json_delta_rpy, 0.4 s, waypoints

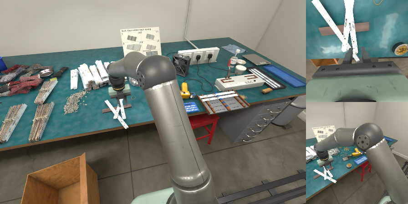R 589 198 86, -3 -1 -100, 8 -100 0, 27. Base. Camera 13 134 641, 70 -14 -70, -20 -98 0

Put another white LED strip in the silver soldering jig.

{"arm": {"position": {"x": 0.0, "y": 9.1, "z": -36.4}, "rotation": {"roll": 0.1, "pitch": -0.2, "yaw": 1.6}}}
